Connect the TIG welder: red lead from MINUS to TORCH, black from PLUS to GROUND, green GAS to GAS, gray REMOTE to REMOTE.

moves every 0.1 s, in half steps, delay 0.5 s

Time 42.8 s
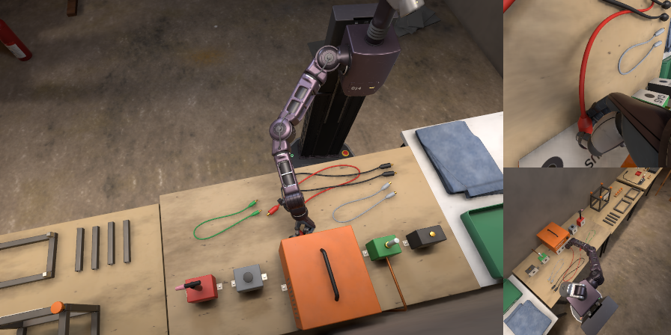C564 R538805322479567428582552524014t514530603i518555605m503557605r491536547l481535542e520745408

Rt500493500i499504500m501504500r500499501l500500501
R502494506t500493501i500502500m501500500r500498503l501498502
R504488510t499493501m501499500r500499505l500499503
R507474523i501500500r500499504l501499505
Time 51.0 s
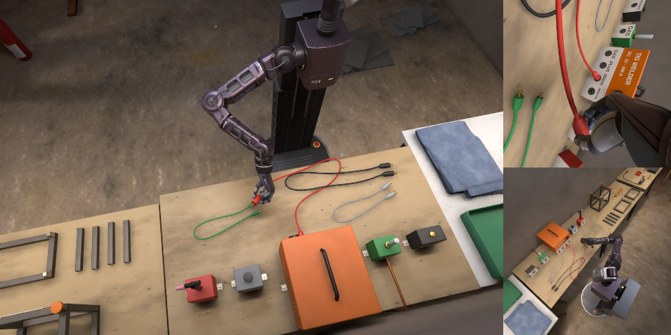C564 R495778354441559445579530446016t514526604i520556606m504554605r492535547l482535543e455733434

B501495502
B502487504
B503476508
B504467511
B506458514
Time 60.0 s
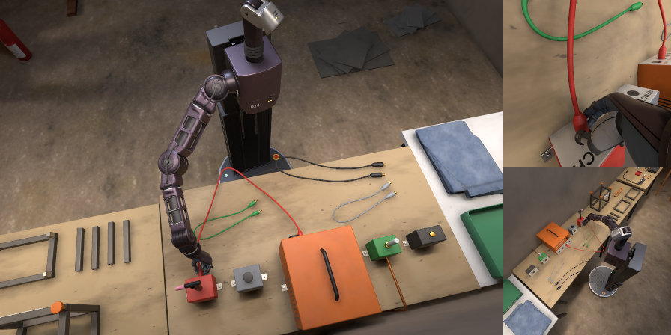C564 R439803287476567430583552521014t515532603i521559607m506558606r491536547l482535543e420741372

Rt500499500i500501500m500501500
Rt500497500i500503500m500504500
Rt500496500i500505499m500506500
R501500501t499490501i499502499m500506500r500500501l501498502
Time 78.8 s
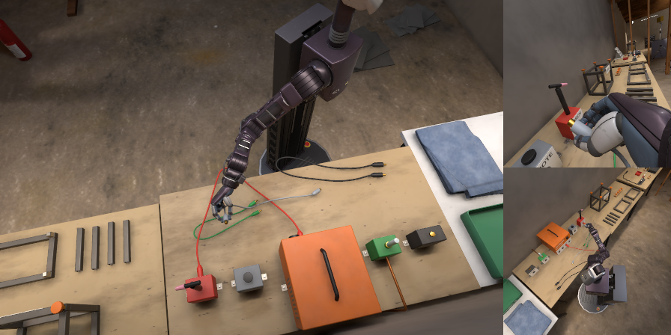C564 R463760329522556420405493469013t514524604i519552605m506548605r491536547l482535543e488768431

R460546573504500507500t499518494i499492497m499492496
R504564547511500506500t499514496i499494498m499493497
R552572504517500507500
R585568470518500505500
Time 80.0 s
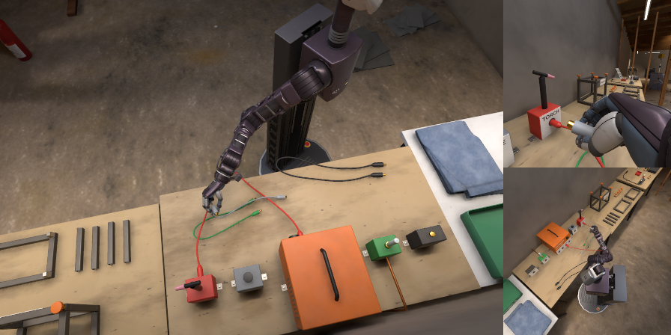C564 R457775338508570429411473464010t511526604i520551605m505548605r491536547l482535543e490771442

R553568410522510507500t503520493e552492392
R542562409514514504500
R530548422507516502500
R520534442503514500500
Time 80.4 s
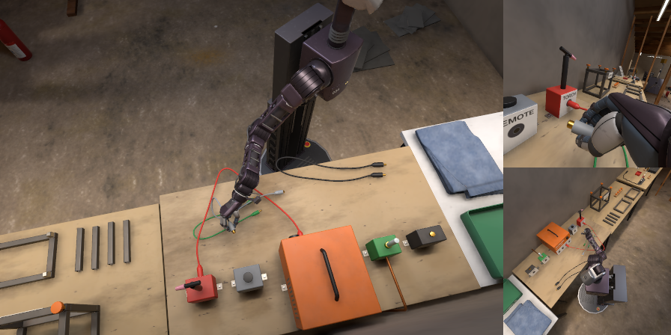C564 R471788325503581442412475460009t512527604i520550605m505546605r491536547l482535543e498776428

R510518469t503521492m499490495
R503506489499504499500i499493498
Rt500504499i500497500m500498500
Rt500498501i500499500m501502501l500500499
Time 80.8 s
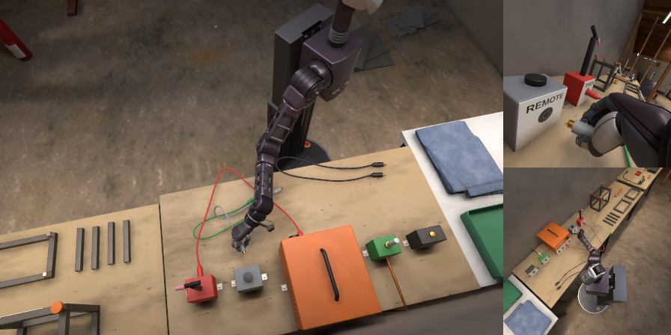C564 R481802306496589454410477463009t512527604i519550605m505546605r491536547l482535543e510774404

Rt500499501i500498500m501501501
Rt500501500m501500501
hold
R501498504m500499500
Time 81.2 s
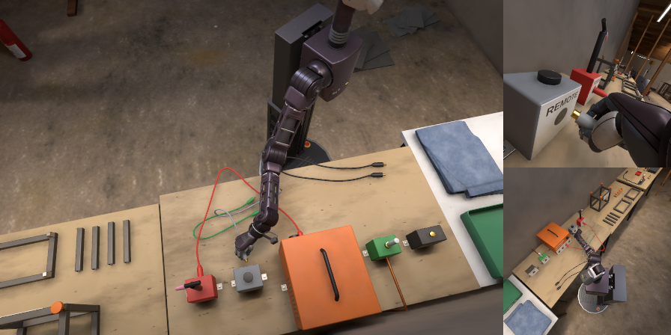C564 R482805302494589455408477467000t514538600i519545603m504539601r491536547l482535543e513772398

R500498506t500503499i500497499
hold
hold
R501498501
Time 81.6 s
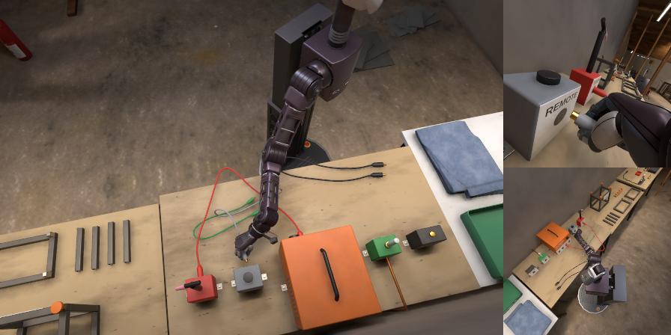C564 R482805302494589454408477467000t514535602i519545604m505540603r491536547l481535542e513772398

Rm500499500
R500500508496498498500
R495504521488494495500
R489510536479492489500
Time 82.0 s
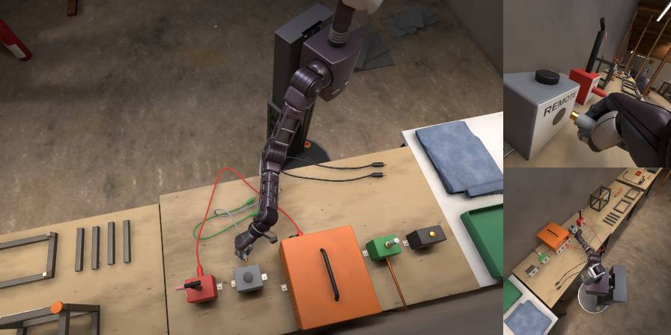C564 R481805303494589454408477467000t514535602i520545604m505540603r491536547l481535542e513772399

R486512547474490486500
R484518552473490484500
R483526550473490484500
R486532539478492487500
R493536522486494494500
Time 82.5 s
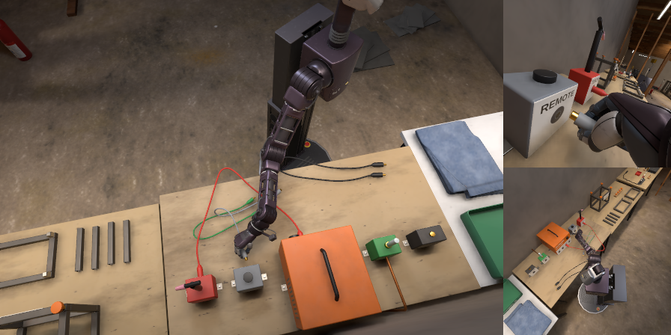C564 R481806305498586449409478466000t514535602i520545604m505540603r491536547l481535542e511775404

R500532508t499501500i499500500m500501500l500499501
Rt499494501i500506501m500509501r500498503
Rt498486502i501513501m501518502r500498506l501497505
Rt499483502i501515501m500519502r500498507l501498507
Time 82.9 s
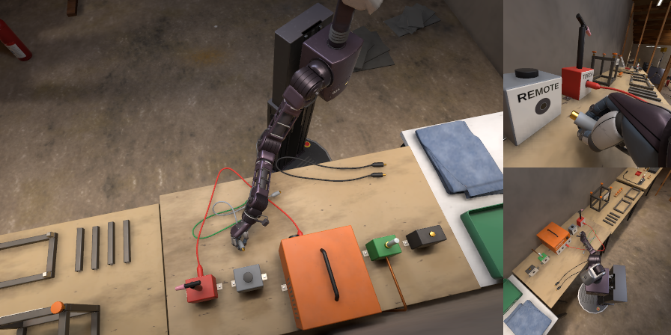C564 R478810314510576436409481464000t514535602i520544604m505540603r491536547l481535542e508779417

hold
Rr500500503
Rt499496500
Rt499497500r500500501
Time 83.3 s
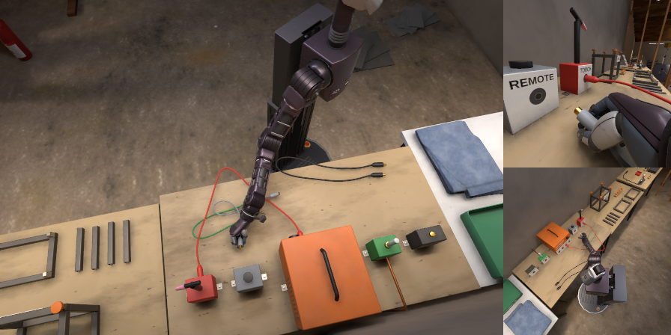C564 R477814315511574434409481463006t513530603i520550605m505548604r491535550l481534544e509780418

hold
hold
Rt498497501
hold
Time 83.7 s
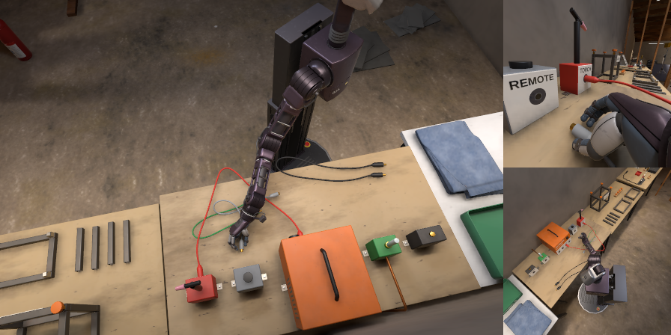C564 R477814315511574434409481463029t513519604i520561605m505560605r491534555l482533550e509780418

hold
R504502504500514500500
R507502507500526500500e547518487
R511502509500534500500t497498500
R509500508500536500500
R509500508500538500500
R508502506500536500500t498504500i500495500m500495500
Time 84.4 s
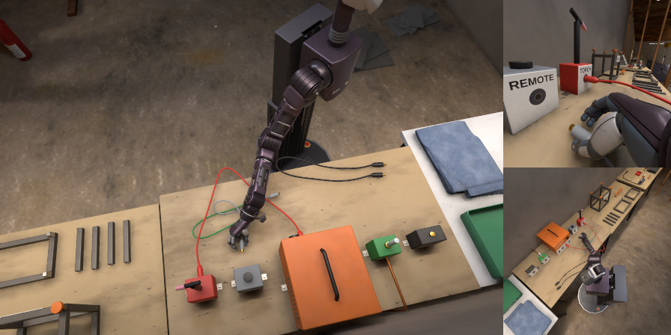C564 R477814315511574434409481463030t513518605i520561605m505560605r491534555l482533550e509780418

R507504505t499505500
R505506503499510501500t499505500i500495500m500494500
Rt499505500i500495500m500494500
R499504501t499505500i500495500m500494500
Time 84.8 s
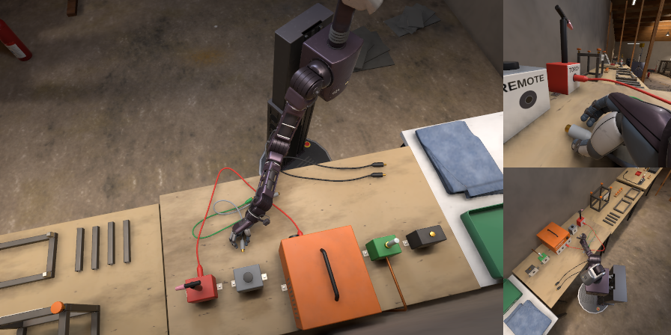C564 R478814316495574433403482486029t513518605i520561605m505560605r491534555l482533550e522784414

Ri500495500m500494500
Rt498500500i500494500m500499500
Rt498503499i500499500m500498499
R500492497503498497500t499513496i499496498m500494497r500500499l500500499
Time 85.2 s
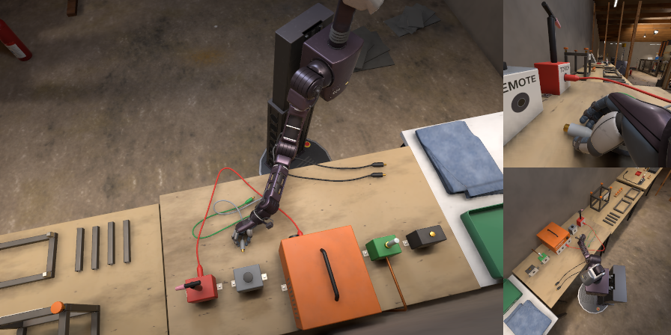C564 R479814317489574433402481496020t514523605i520556605m505555606r491534555l482533550e527784412

R500474492503494492500t500521493i498492497m499490496r500500497l501500498
R501452477504486486500t501521492i498491496m499490495
R505440461503478479500t501517494i498493497m499491496l501500498
R509448447504476478500m500491496r500500498l501500498
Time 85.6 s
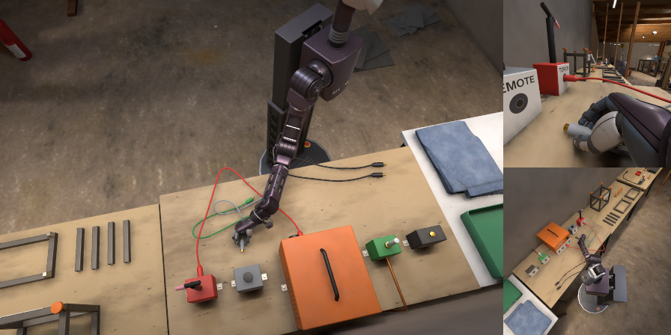C564 R479814317488574433402481496015t514524605i521551606m505552606r491534555l482533550e528784412

R512468441505480479500t501517494i499492497r500500498
R511488452504486486500t501516495i499492498r500500498l500500498
R507496475502492493500t501518494m500490496r500500498l500500498
Rt501516495m500491496r500500498
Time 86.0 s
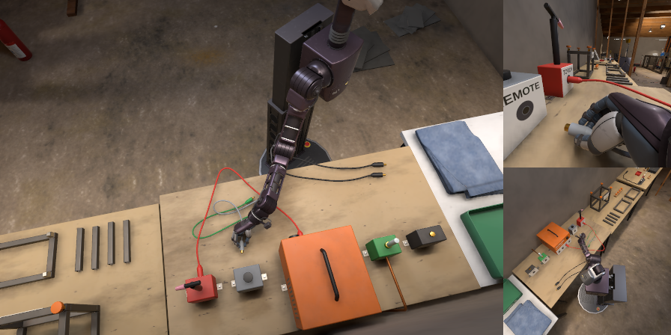C564 R479809314496575434401487491012t514526604i520551605m505551606r492534553l483533548e525783411

R501496501r500501498l500501498
Rr500501498
R501498499
R503498492496500498500
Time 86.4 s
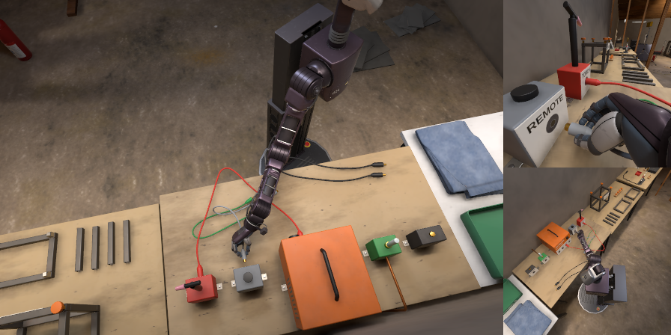C564 R481804304514577437402500478013t514526604i520551605m505551606r492534550l482533545e518777402

R506498486493502498500
R508500482493502498500
R508498482
R505498482
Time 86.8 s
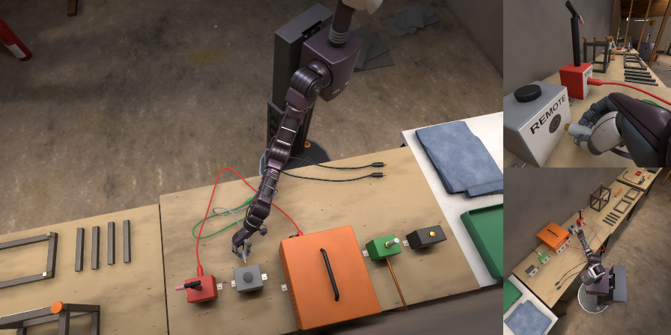C564 R481804304514577437402500478013t514526605i520551605m506551606r492535548l482534544e518777402

R504498486
R503498492
R503498497
Rt502519494i499492497m499490496r500501499l500501499
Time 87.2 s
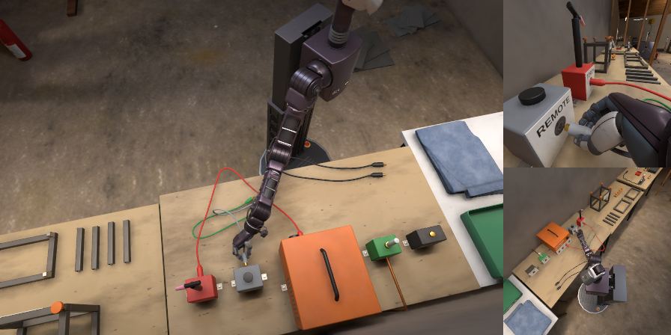C564 R482804301514574435402500479013t514526605i520551605m506551606r492535548l482534543e519776401

Rt502521492i499491496m499489495
Rt503523491i499490496
R503498497t504534483i497484493m499483491
R506500492t506543472i496478489m499478486
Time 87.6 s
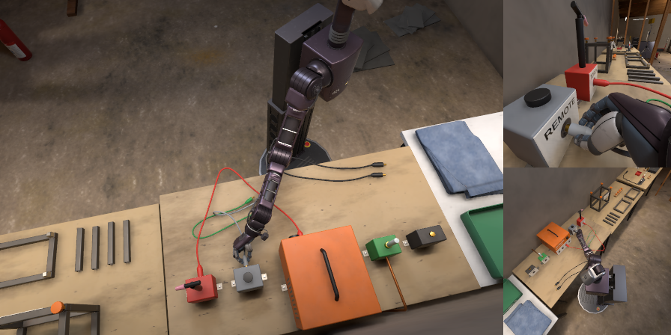C564 R482804299514574435402500479013t514526605i520551605m506551605r492535548l482534543e520775398

R508500488t507543472m498477486
R511500485t507543471i497477488m497476485
R512502484
R512502481
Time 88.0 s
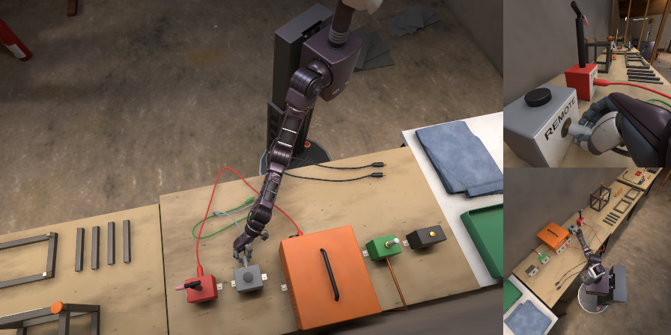C564 R482804299514574435402500479012t514526604i520550605m506551605r492536547l482535543e520775398

R514504480
R514504480
R513504478t506543471m499477486
R508504482
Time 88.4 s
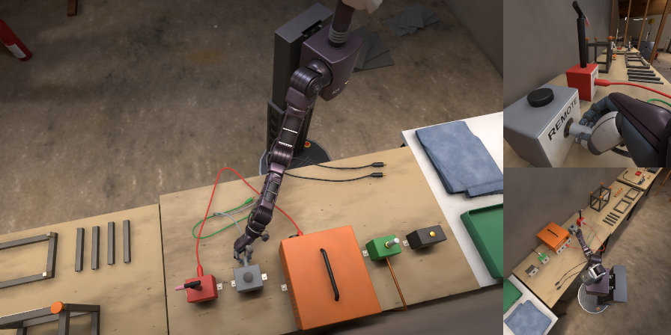C564 R483804298514574435402500479011t514528604i519550605m505551605r492536547l482535543e520774397

hold
hold
R506502492
R503502495
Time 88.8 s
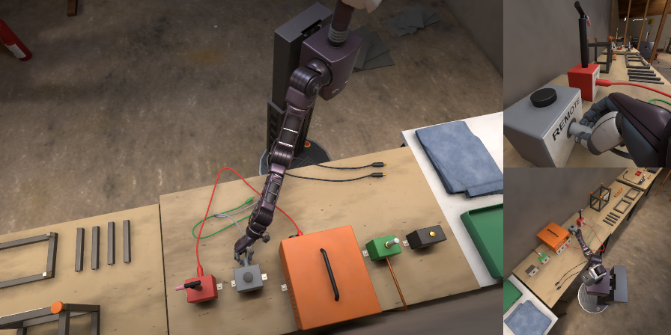C564 R483804297514574435402500479010t514528604i519551605m505551605r492536547l482535543e521773395

R500500500
R500498503500500500500t505535481i498482492m500482490
R500498503t501513496i500494498m500493497
Rt500499500i501501500m501501500
Rt501497500i502503500m501503500
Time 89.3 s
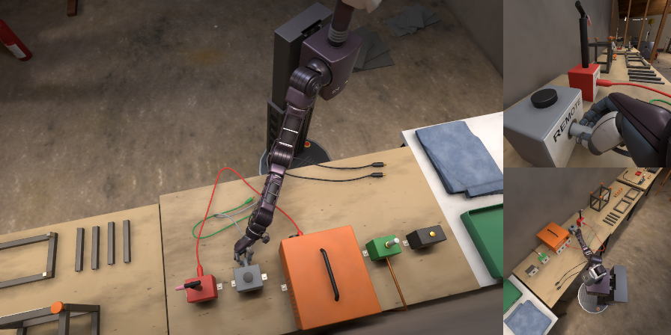C564 R483804297514574435402500479010t512528604i518551605m504552605r492536547l482535543e521773395

Rt500496499i500505500m501505500
Rt500495499i501507500m501506499r500500503l500499501
Rt500495500i501504500m501503500r500499503l500499504
Rt500498501i501501500r500499506
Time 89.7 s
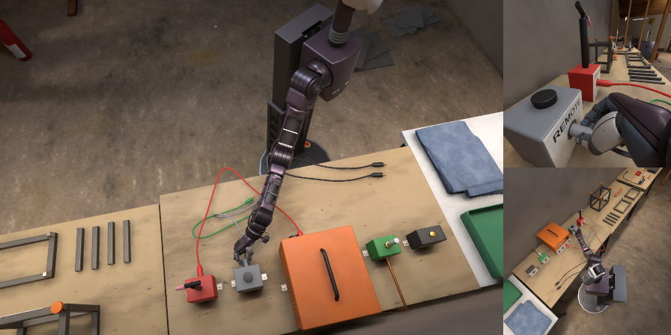C564 R483803296514574434402500479011t512527604i516551605m502552605r492536547l482535543e520773396

Rt500498501i501501500m500502500l501499505
R501496504
R500488508r500500502l500499503
R497472521e488508519
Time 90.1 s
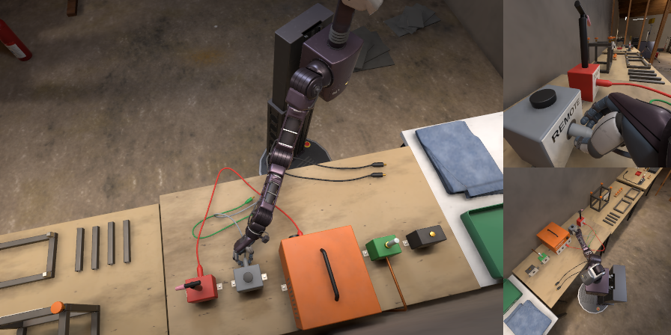C564 R483804297514574435402500479023t513522604i519558605m505558605r492535548l482534543e520774396

R498454534r500500501l500500501e481512530
R507438547500490500500r500499501e475518544
R522434555499476501500e470520556
R549452561499456501500e459522574
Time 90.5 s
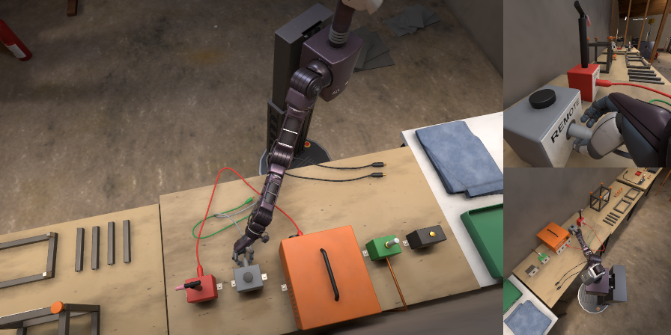C564 R483803297514574435402500479027t512520605i520559605m505559605r492534553l482533548e520774396

R571478565499440501500t500499500i500501500
R583494566499432501500
R587500567497428500500
R587498565497428500500
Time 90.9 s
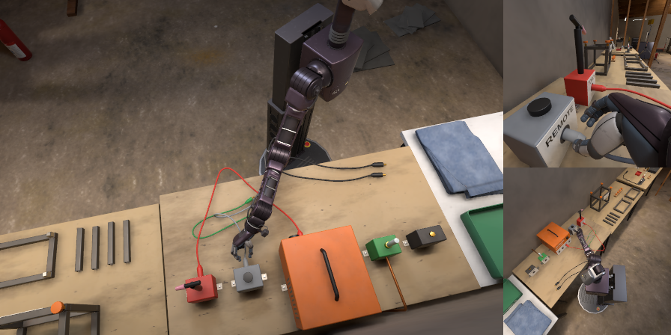C564 R483796302515574435402500478028t512519605i520559605m505560605r492534555l482533550e518776401

R590500565497428500500
R600500567496428498500
R609502569496430498500
R621502569496436498500
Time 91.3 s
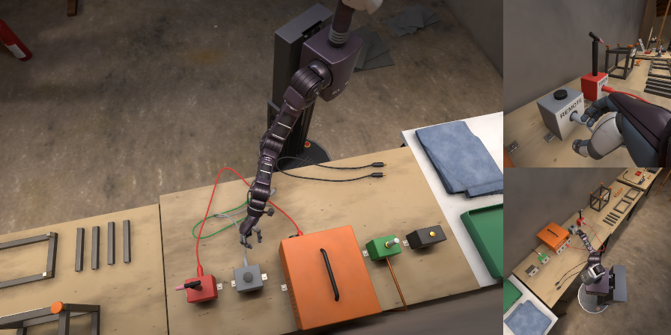C564 R496790315537574444418498443029t512519605i520560605m505560605r492533555l482533550e507780420

R628504565494442500500e480488526
R632504562493452498500
R635506559495460497500
R638506556495468497500
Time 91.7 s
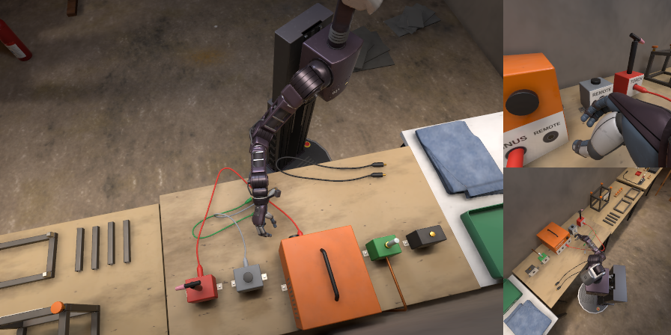C564 R514790328558573465451497413029t512518605i520560605m505560605r492533555l482533550e497776431

R640506552495474497500
R643506549493480498500
R642506545493486498500
R639506542495490497500
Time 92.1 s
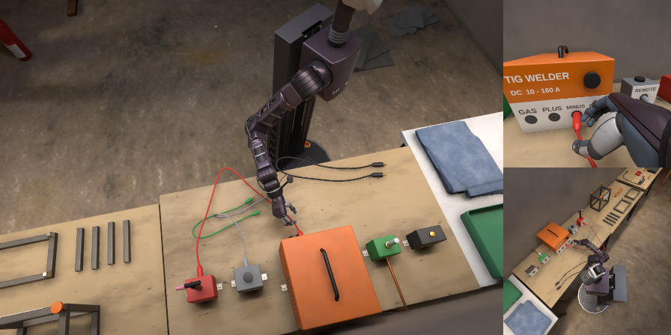C564 R537791341567572484484493402029t512518605i520560605m505560605r492533555l482533550e497776436

R634506539495494497500e564526502
R614504532495498497500e537514494
R588502526e519506488
R550502514497500497500e512504492
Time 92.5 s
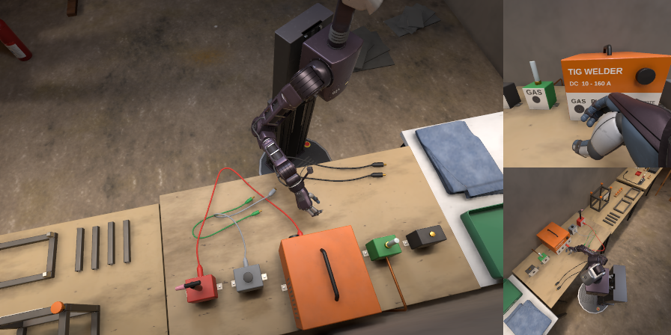C564 R560792350570571492498490400029t512518605i520560605m505560605r492533555l482533550e504780437

R522500507e504502496
Re499500499
hold
hold
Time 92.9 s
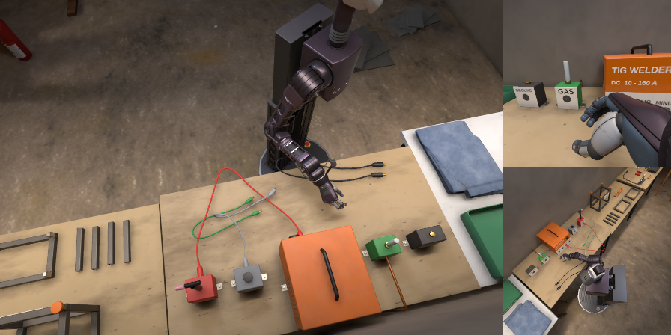C564 R586793358571570492502486401029t512518605i520560605m505560605r492533555l482533550e517786437

hold
hold
R500502500
hold
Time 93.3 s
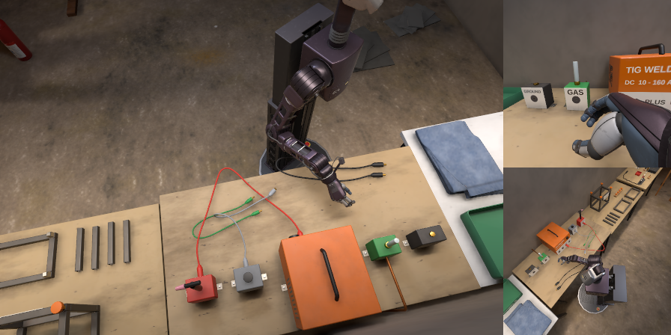C564 R590793359572569491502485401029t512518605i520560605m505560605r492533555l482533550e518787437

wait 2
B499501500
B496507500
B490519500
B482534501
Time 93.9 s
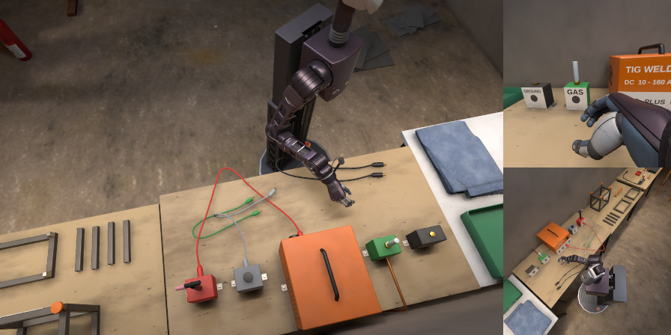C564 R590794359572569491502485401029t512518605i520560605m505560605r492533555l482533550e518786437

R506496510499500501500 B475545501
B472552501
B472553501
B474549501
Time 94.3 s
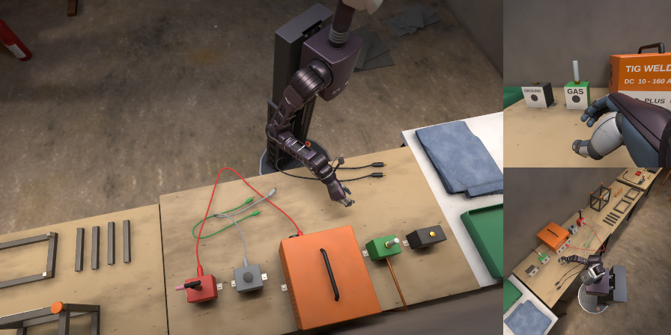C564 R591794361572569492502486401029t512518605i520560605m505560605r492533555l482533550e519786440

B478541501
B484529500
B492515500
hold
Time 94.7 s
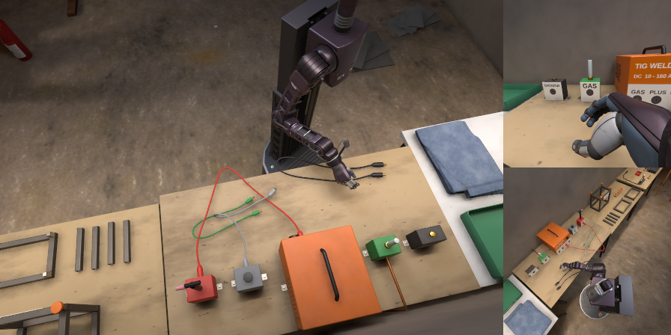C564 R600793384572569491502485401029t512518605i520560605m505560605r492533555l482533550e527787462

hold
hold
hold
hold
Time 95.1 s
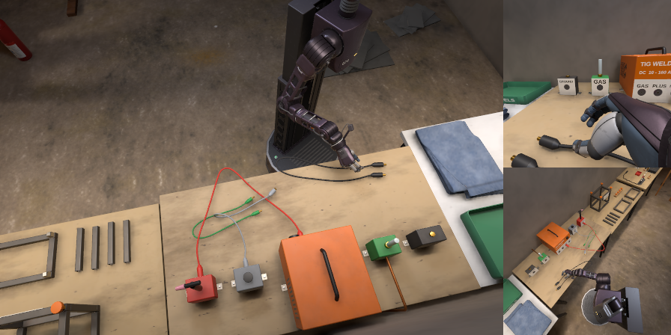C564 R605793399572569491502485401029t512518605i520560605m505560605r492533555l482533550e532786475

hold
hold
hold
R517510498
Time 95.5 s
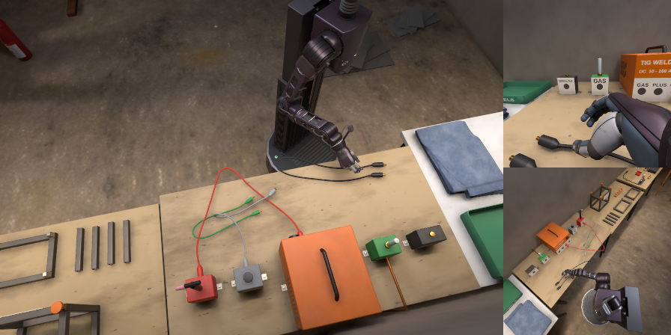C564 R604794397572569492503485401029t512518605i520560605m505560605r492533555l482533550e532786475

R537518496e521506487
R557532492e531508478
R570538488e534506469
R579546486e540506464
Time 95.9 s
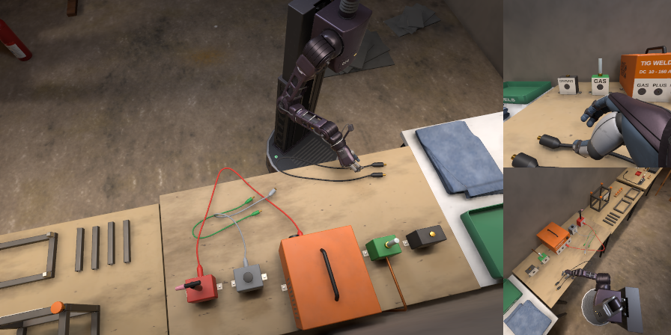C564 R605794397572569492503485401029t512518605i520560605m505560605r492533555l482533550e532787475

R582548486e541504458
R570552488e532502461
R556554493e530502473
R536550498
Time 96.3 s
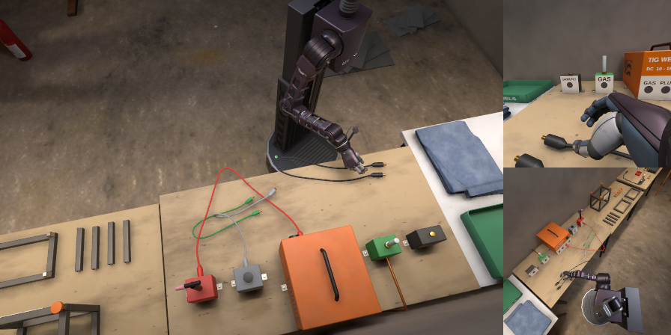C564 R613799396572569492503485401029t512518605i520560605m505560605r492533555l482533550e537788472

R523540501t500506500i500496500m500495500
R510526502e506498495
R504514502i500496500e498498494
Rt500505500i500496500m500495500e495498494
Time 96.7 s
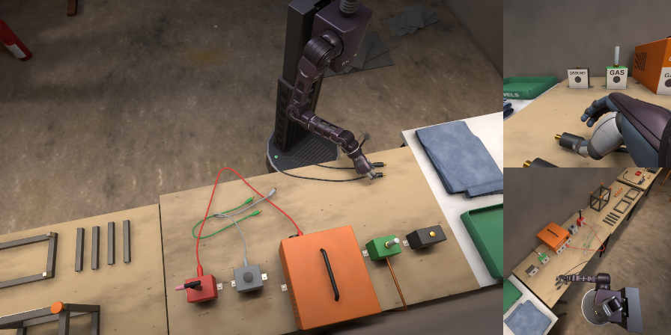C564 R626807394572569492503485401029t512518605i520560605m505560605r492533555l482533550e543788466

Rt500499500i500501500m500495500
R501502501t500499500i500501500
Rt500509497i499495499m500496498
Rt501519494i499491498m500493496r500500498l500500498
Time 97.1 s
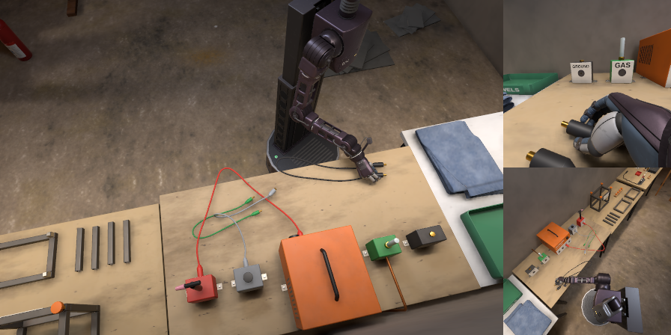C564 R629814394572569491503485401021t513523605i520557605m505556605r492533555l482533550e546789465

R501492501t502525491i499488497m500490495
R501474501r500500497
R500442500501500499500t502520493i499491497m499492496l501500498
R497410500t501516495i498492498m499493498r500500498
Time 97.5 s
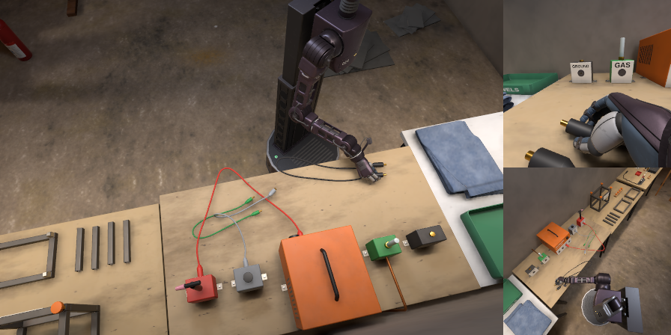C564 R629814393572569491502485401019t513523605i520556605m505554606r492533555l482533550e546788464

R486386494504500499500t501517494m499493497r500500498l501501498
R474372486510500499500t502520493i499491497m500492496r500500498l500500498
R453374475517502495500t502522492i499489497m500490496r500500498l500500498
R434382465523504493500t502523492r500500498l500500498
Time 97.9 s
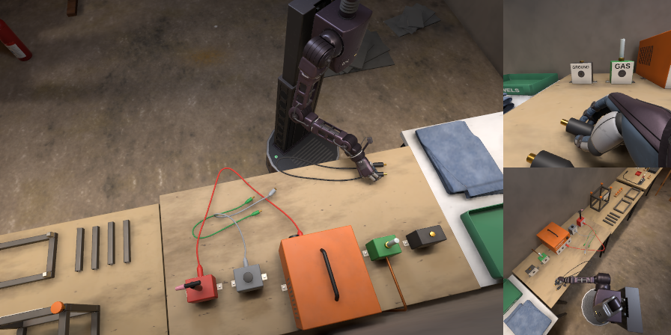C564 R629810393572569492502486401016t513525604i520555605m505553605r492533552l482533548e545788464

R420390459526504490500r500501498
R415394455528504489500e426438411
R412400455526506487500e392410406
R406406452525510486500e369384416
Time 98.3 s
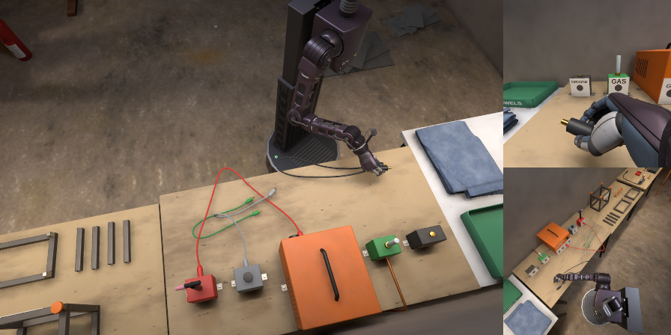C564 R625788391573568495502491400016t513525604i520555605m505553605r492533550l483533545e542786455

R397418450524516484500i498488496r499501499l500501499e378392450
R391436447521526481500e413430492
R386464447517536480500
R383496446514548480500t503520492i499490497m500490495r500501499l500501499
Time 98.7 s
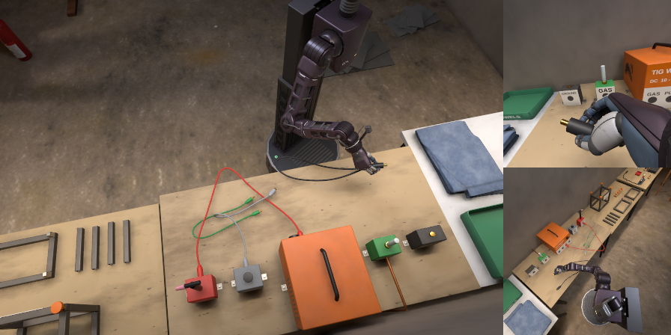C564 R609768383577563504498508400016t512526604i520556605m505554606r492534548l482533544e529775439

R383526446508558482500t503522491i499489497m500489495
R384546448505564485500r500501499
R391564450505566488500m499489495
R399576450510564491500
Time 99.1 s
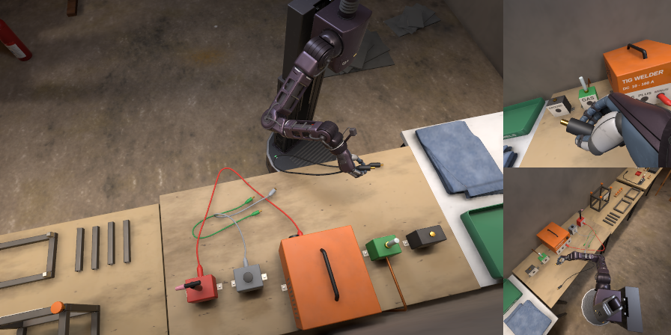C564 R592756374584554502488522403016t512526604i520556605m505554606r491535548l482534543e514761433

R418596450523558498500
R439612453538550504500e529512485
R460624452549540507500e511486455
R470628452555536505500e495460435
